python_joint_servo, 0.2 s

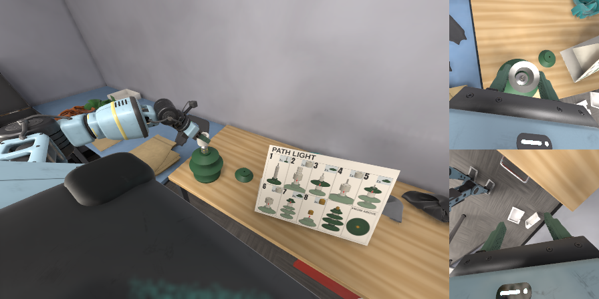R joints 47 96 -43 123 -89 83 -21, 304 -467 1032, 1 -1 -100, 76 -65 1, 80. L joints 56 82 -50 109 -101 50 8, 488 433 1038, 58 -20 -79, -32 -95 1, 55. Torso joints 509. Base. Head 34 41. Camera 94 48 1441, 62 43 -66, 57 -82 0
right.servo_j([0.825, 1.680, -0.749, 2.143, -1.559, 1.446, -0.366])
right.gripper.move(0.080)
left.servo_j([0.975, 1.429, -0.881, 1.900, -1.770, 0.872, 0.143])
left.gripper.move(0.055)
torso.move(0.509)
base.move(0.000, 0.000, 0.000)
head.move(0.602, 0.721)

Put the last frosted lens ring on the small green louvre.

left.servo_j([0.965, 1.427, -0.886, 1.898, -1.778, 0.860, 0.146])
left.gripper.move(0.051)
head.move(0.601, 0.721)
